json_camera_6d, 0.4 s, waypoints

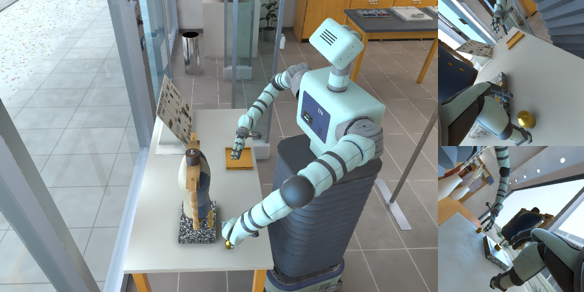R 83 54 1529, -24 97 4, -30 -4 -95, 64, tips 13 1 105, 20 78 105, 5 78 105. L 40 360 1260, 2 77 64, 32 60 -73, 69, tips 13 0 105, 20 -82 106, 6 -83 106. Base. Camera 1142, -1 -77 -64
{"right": {"position": [0.083, 0.054, 1.529], "rotation": [0.923, 0.239, -0.302, -0.302, -0.037, -0.953], "gripper": 0.064, "thumb": [0.013, 0.001, 0.105], "index": [0.020, 0.078, 0.105], "middle": [0.005, 0.078, 0.105]}, "left": {"position": [0.040, 0.360, 1.260], "rotation": [0.949, -0.214, 0.232, 0.315, 0.605, -0.732], "gripper": 0.069, "thumb": [0.013, 0.000, 0.105], "index": [0.020, -0.082, 0.106], "middle": [0.006, -0.083, 0.106]}, "base": [0.000, 0.000, 0.000]}

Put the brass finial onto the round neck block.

{"right": {"position": [0.083, 0.054, 1.529], "rotation": [0.923, 0.240, -0.301, -0.301, -0.038, -0.953], "gripper": 0.065, "thumb": [0.013, 0.001, 0.105], "index": [0.020, 0.078, 0.105], "middle": [0.005, 0.078, 0.105]}, "left": {"position": [0.039, 0.390, 1.285], "rotation": [0.949, -0.212, 0.234, 0.316, 0.604, -0.731], "gripper": 0.048, "thumb": [0.012, -0.012, 0.105], "index": [0.020, -0.074, 0.105], "middle": [0.006, -0.075, 0.106]}, "base": [0.000, 0.000, 0.000]}
